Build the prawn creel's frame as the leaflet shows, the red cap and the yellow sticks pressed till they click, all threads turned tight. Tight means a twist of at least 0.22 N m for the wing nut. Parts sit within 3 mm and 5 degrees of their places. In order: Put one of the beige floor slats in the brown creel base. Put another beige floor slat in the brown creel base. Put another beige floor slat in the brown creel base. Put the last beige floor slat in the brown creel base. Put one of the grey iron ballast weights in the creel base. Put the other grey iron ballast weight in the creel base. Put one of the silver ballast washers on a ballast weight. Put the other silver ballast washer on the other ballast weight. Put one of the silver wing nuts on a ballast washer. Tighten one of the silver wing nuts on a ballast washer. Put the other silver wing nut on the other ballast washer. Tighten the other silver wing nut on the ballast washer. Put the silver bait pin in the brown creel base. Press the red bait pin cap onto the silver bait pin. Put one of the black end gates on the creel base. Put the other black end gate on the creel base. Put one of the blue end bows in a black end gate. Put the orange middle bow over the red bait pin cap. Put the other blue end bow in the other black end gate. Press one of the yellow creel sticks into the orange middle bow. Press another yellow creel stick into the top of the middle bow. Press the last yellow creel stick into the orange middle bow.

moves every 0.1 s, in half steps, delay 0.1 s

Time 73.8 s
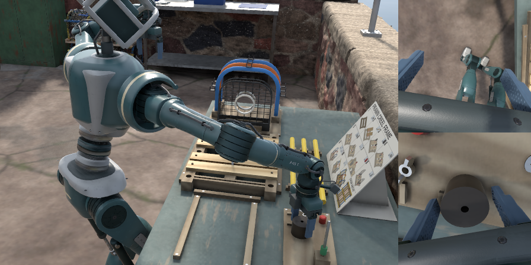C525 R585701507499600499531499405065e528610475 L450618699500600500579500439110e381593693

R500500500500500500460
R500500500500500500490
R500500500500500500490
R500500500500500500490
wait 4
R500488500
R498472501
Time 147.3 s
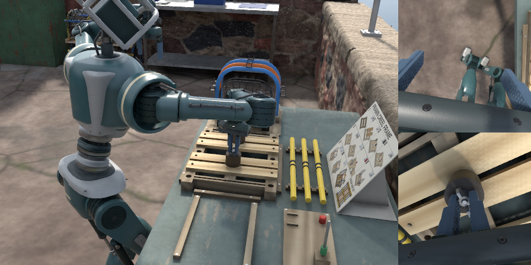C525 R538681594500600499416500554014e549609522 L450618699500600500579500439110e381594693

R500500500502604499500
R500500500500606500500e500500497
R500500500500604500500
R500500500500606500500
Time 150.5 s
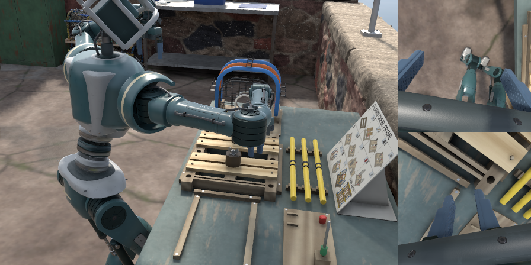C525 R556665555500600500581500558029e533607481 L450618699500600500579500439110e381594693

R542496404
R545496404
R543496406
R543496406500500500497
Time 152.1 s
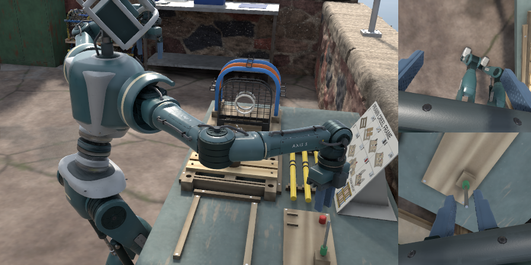C525 R591662477500600500581500558026e517609466 L450618699500600500579500439110e382594693

R509510482
R503514495
hold
hold
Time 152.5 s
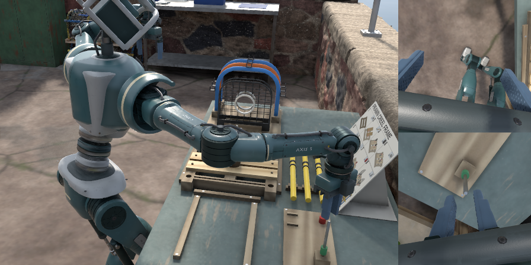C525 R593664474500600499581501558026e518609466 L450618699500600500579500439110e382594693

R500500500
hold
R500502500
R502512499
R503524500
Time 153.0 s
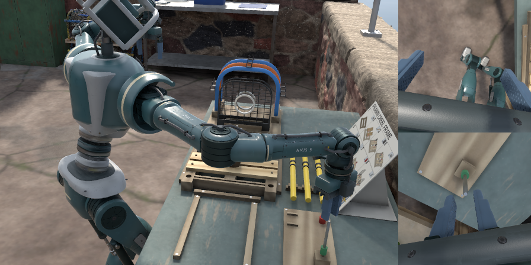C525 R593665474500600499581500558026e518609466 L450618699500600500579500439110e382594693

R503536500
R503542500
R502542499
R500536500
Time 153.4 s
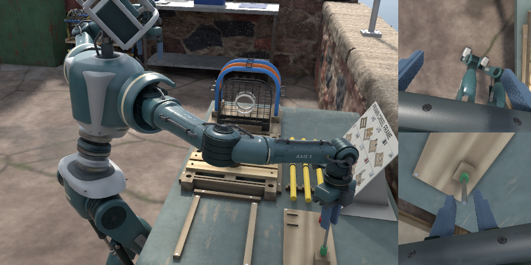C525 R593673474500600499581501558026e519609467 L450618699500600500579500439110e382594693

R500528500
R501518502
R500510500
hold
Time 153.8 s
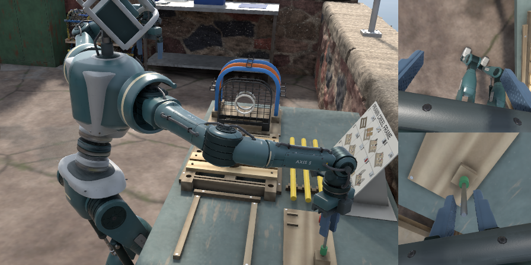C525 R593678474500600499581501558026e519609468 L451618699500600500579500439110e382594693

hold
R500500500500500500474
hold
hold
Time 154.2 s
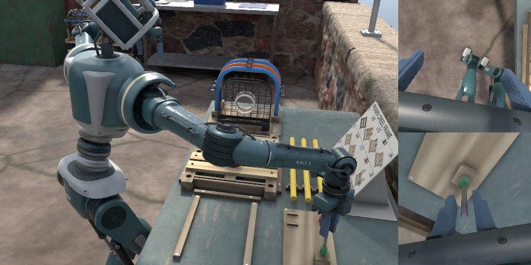C525 R593678473500600499581501558014e519609468 L450618699500600500579500439110e382594693

hold
hold
hold
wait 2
R500488500
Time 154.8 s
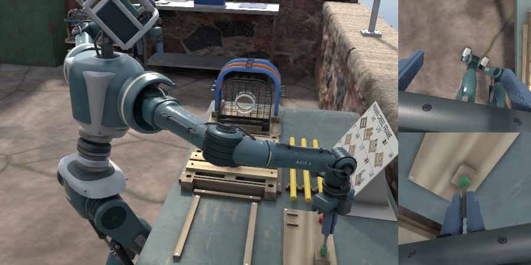C525 R593678473500600499581501558007e519609468 L450618699500600500579500439110e382594693

R500472500
R498450501
R498436504
R493442519
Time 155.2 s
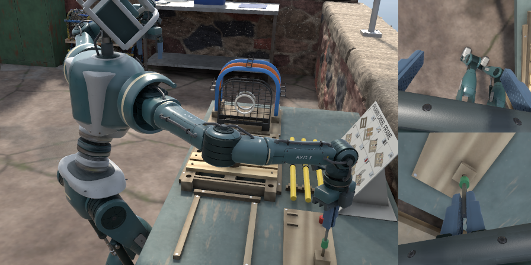C525 R593668474500600499581500558007e518609467 L450618699500600500579500439110e382594693

R485460539
R478480563
R470494586
R465502595
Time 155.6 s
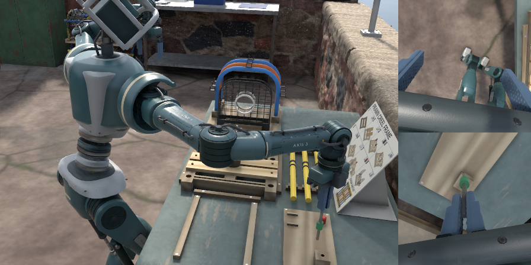C525 R589663487500600499581500558007e516608465 L450618699500600500579500439110e382594693

R465502598
R466502599
R465502601
R465500601
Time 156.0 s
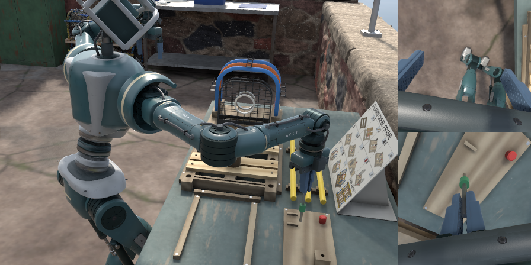C525 R581664508500600499581500558007e518608467 L451618699500600500579500439110e382594693

R465500601
R465502601
R466502599
R465500598e539492537 Le502500499
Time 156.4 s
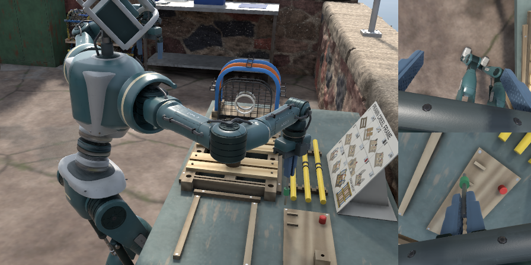C525 R573664532500600499581500558007e525608472 L451618699500600500579500439110e382594693

R465500598
R466498599
R463502599
R465502601
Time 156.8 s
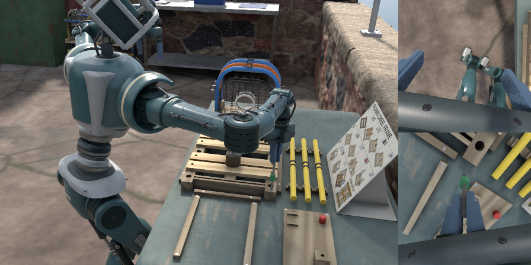C525 R566664551500600499581500558007e534606483 L450618699500600500579500439110e382594693

R466500599
R466500599e541490576
R465500598e537490581
R465500598e533492585
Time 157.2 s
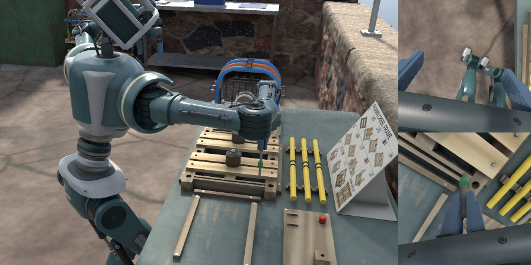C525 R559664573500600499581500558007e543605499 L451618699500600500579500439110e382594693

R465502601501500502500e528494589
R466502599
R465500598
R465500598
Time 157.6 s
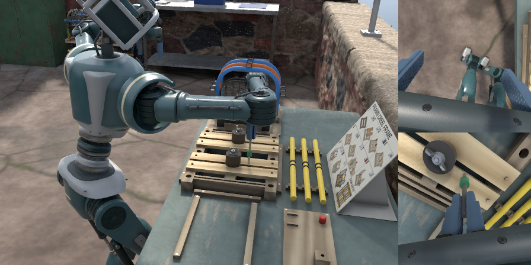C525 R550665597499600499581501558007e549604519 L451618699500600500579500439110e382594693

R466500597
R470500586
R474500572e494494570
R481502555
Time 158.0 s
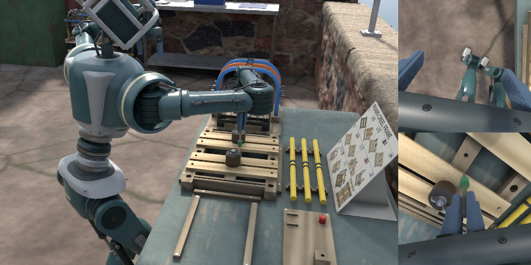C525 R544665613499600499581501558007e549604538 L450618699500600500579500439110e382594693

R487504540
R494510521
R498514507
R500510500
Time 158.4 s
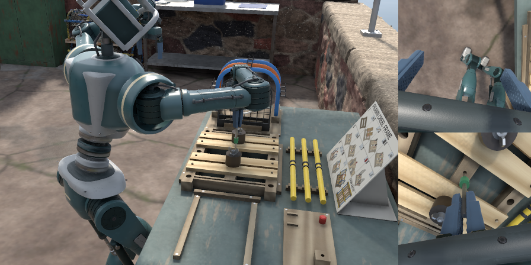C525 R543667618500600500581501558007e548605543 L451618699500600500579500439110e382594693

hold
hold
R502506499
R502514499
R502516499
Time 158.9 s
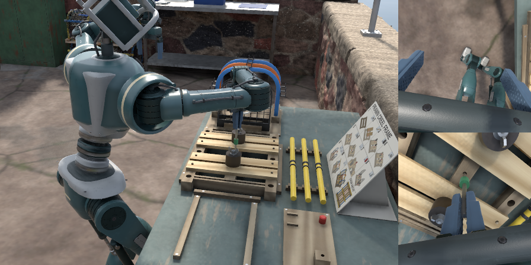C525 R543668618500600500581500558007e548606543 L450618699500600500579500439110e382594693

R502512499
R500510500
R500510500
R500516500
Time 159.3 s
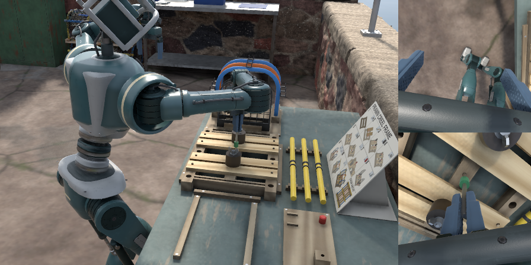C525 R543671618500600500581500558007e548607543 L450618699500600500579500439110e382594693

R500522500
R500528500
R500528500
R500522500
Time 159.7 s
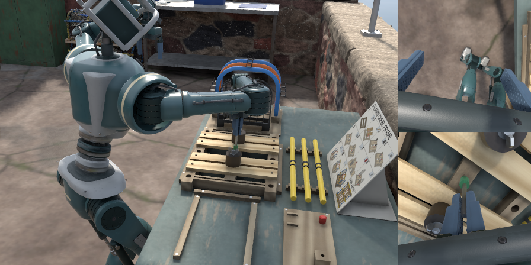C525 R543676618500600500581501558007e548610544 L450618699500600500579500439110e382594693

R500514500
R500506500
R500502500
hold
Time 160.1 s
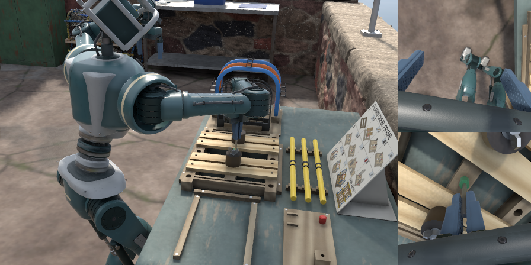C525 R543679618500600500581501558007e548611544 L450618699500600500579500439110e382594693

hold
R500500500500500500519
hold
hold
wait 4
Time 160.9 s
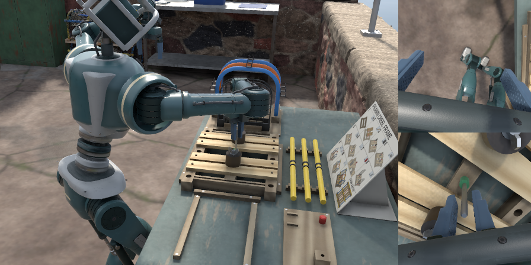C525 R543679618500600500581501558026e548611544 L450618699500600500579500439110e382594693

hold
R500494500
R500482500
R500460500
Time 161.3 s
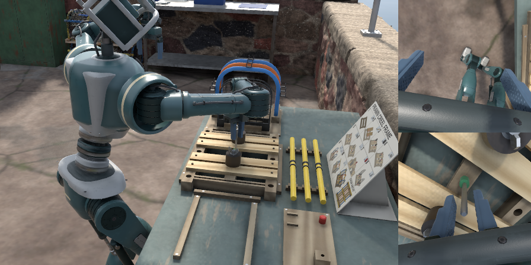C525 R543677618500600500581501558026e548610544 L451618699500600500579500439110e382594693

R500440500e500464497
R504438492
R510450481
R525476461
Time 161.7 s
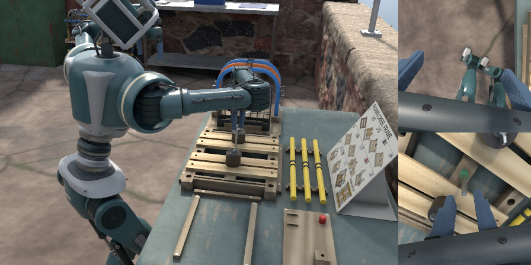C525 R544665616500600500581500558026e548604541 L450618699500600500579500439110e382594693

R540500439
R552516422500500500503
R558520414
R558522411e497506419
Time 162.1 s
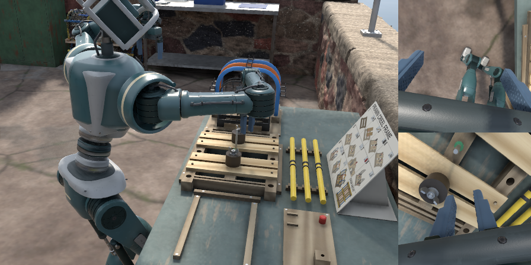C525 R554667601500600500581500558029e549606526 L451618699500600500579500439110e382594693

R560522410e492502423
R560520410
R558520411
R558520411
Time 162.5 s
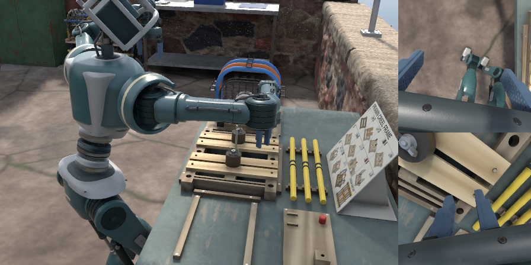C525 R567672581499600500581500558029e547607509 L450618699500600500579500439110e382594693

R561522411
R560522410500500500503
R558522411e482502455
R558520411e485498463
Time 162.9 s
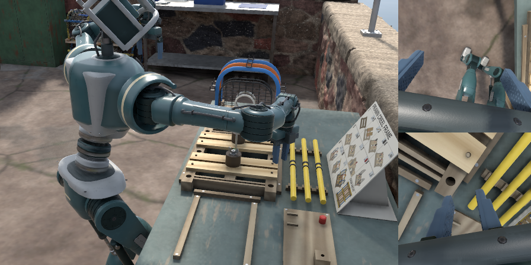C525 R580676562499600500581501558032e543609497 L451618699500600500579500439110e382594693

R558520411499500498500
R560522410
R560520413
R558520411
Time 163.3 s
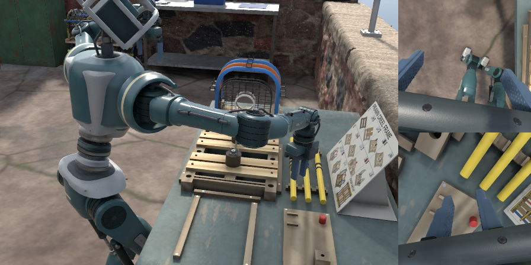C525 R592681543499600500581501558032e540610491 L450618699500600500579500439110e381594693

R557522412
R555522419500500500503
R548520430
R534526450
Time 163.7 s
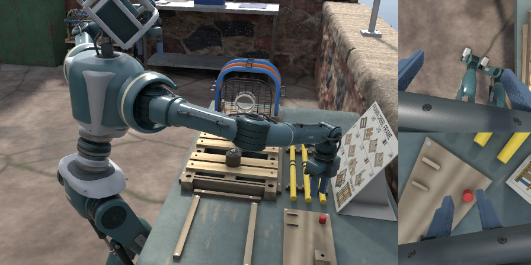C525 R604685525499600500581501558035e539612491 L451618699500600500579500439110e381594693

R519538470
R509540489499500498500
R503530497e506504510
R500516500
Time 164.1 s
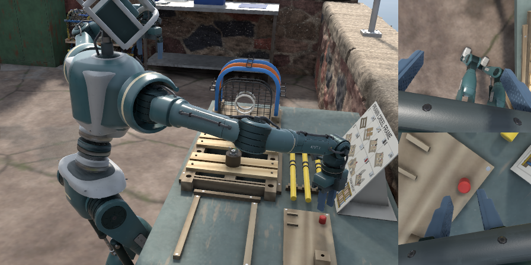C525 R606693521499600499581501558035e541615494 L451618699500600500579500439110e382594693

hold
hold
hold
hold
R500510500
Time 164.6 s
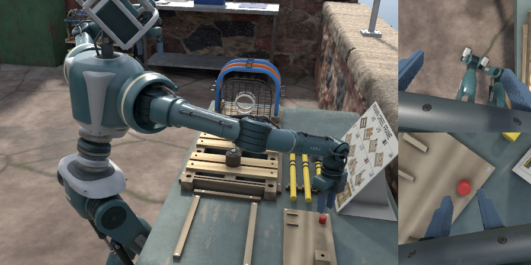C525 R606693521500600499581501558035e541614494 L450618699500600500579500439110e382594693

R500522500
R500532500
R500534500
R498534501
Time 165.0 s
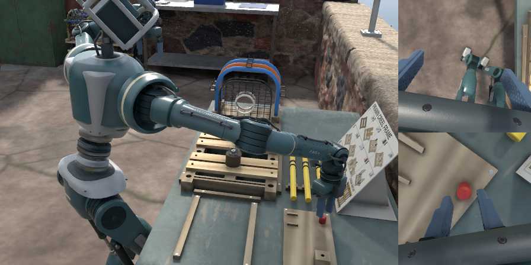C525 R606699521499600499581501558035e541617496 L451618699500600500579500439110e382594693

R500532500
R500524500
R500516500
R501508502
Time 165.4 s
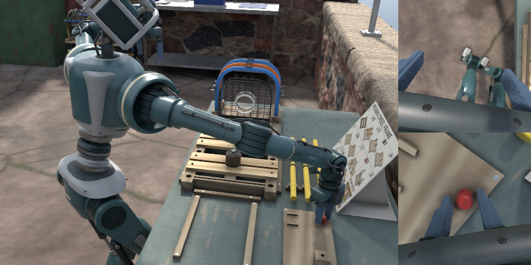C525 R606705521500600499581501558035e542619497 L451618699500600500579500439110e382594693

hold
hold
R499500498500502500465
hold
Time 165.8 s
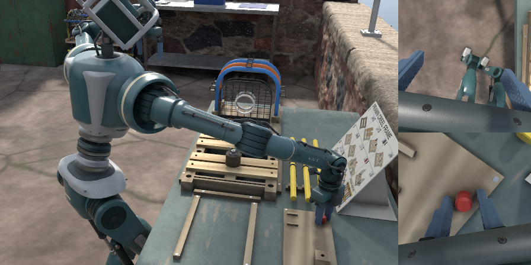C525 R606705521500600499581501558031e542620498 L450618699500600500579500439110e382594693

hold
hold
hold
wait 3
R500488500
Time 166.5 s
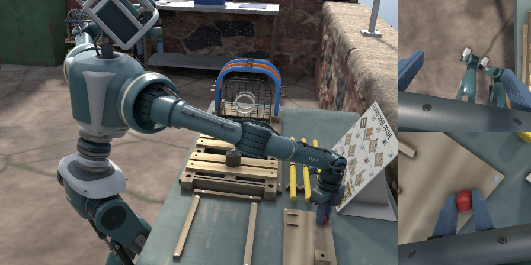C525 R606705521500600499582501558021e542620498 L450618699500600500579500439110e382594693

R498472501
R497448505
R493426514
R481416530
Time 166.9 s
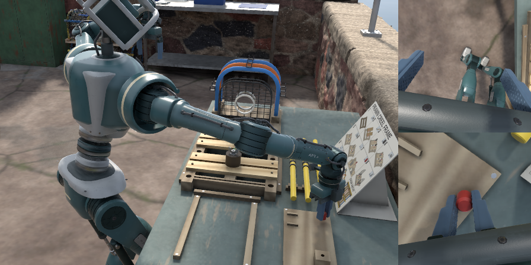C525 R606697522500600499582501558021e540615494 L451618699500600500579500439110e382594693

R468422546e492466478
R458438562
R450454574
R446468582
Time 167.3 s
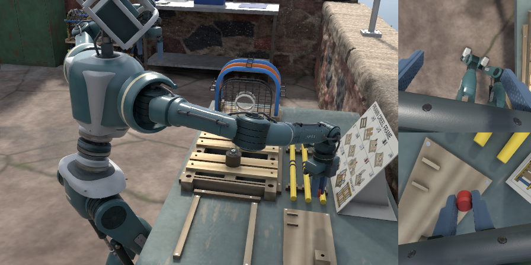C525 R599682533500600499582500558021e539610490 L450618699500600500579500439110e382594693

R446472585
R443476585
R443476585e514490525
R443476585e517488533
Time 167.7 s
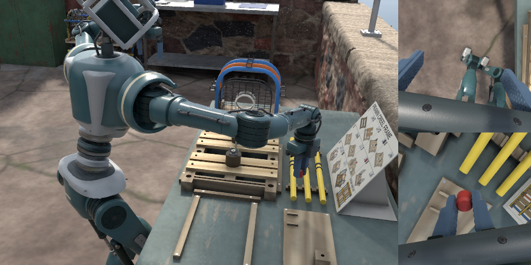C525 R587676551500600499582500558021e541608494 L450618699500600500579500439110e381594693

R443476585e517488538 Le499498498
R443478585
R445476586
R446476585
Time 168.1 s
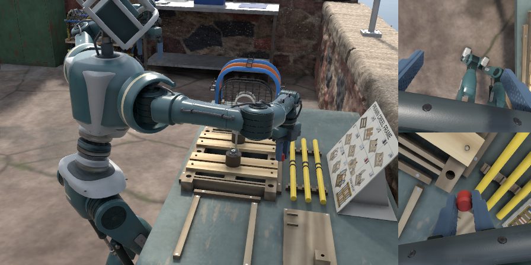C525 R575671569500600499582500558021e545607503 L450618699500600500579500439110e381593693

R445476583500498500500
R443476585e516488565
R443476585e513482568
R445476583
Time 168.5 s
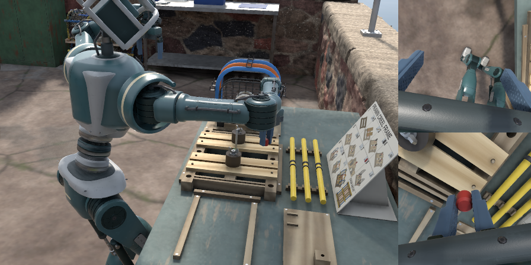C525 R563666588500600499581500558021e548604516 L450618699500600500579500439110e381593693

R445476583
R445476583
R448478578
R456480569
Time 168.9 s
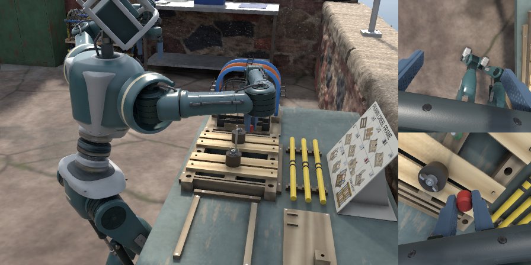C525 R551660605500600499581500558021e549602533 L450618699500600500579500439110e381594693

R463484558e494488558
R471490543e494490542
R481498530e495494528
R490506516
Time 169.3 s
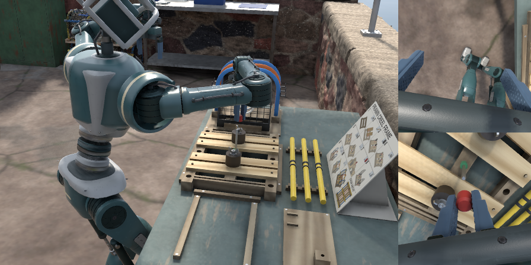C525 R543658617500600499581500558021e548600542 L450618699500600500579500439110e381593693

R498510507
R500510500
hold
hold
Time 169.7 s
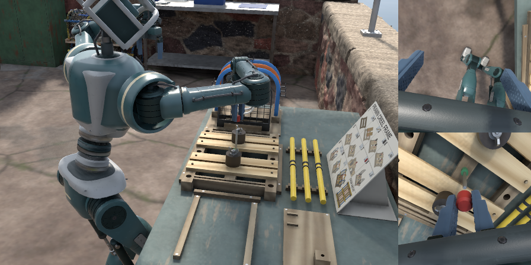C525 R543659618500600500581500558021e548601543 L450618699500600500579500439110e381593693

hold
R500510500
R502520499
R502528499
R502530499
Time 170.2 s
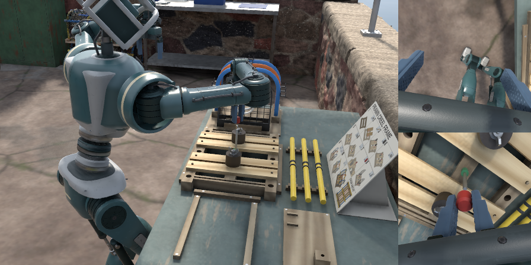C525 R543662618500600499581500558021e548603543 L450618699500600500579500439110e381593693

R500526500
R500520500
R500514500
R501512502
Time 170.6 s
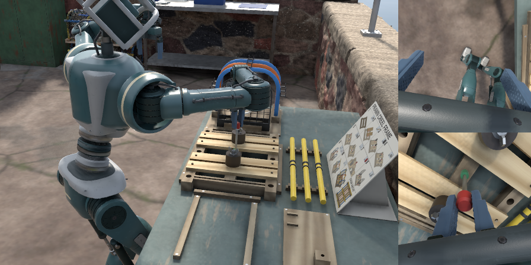C525 R543667618500600499581500558021e548605543 L450618699500600500579500439110e381593693

R501510502
R500510500
R500512500
R500512500
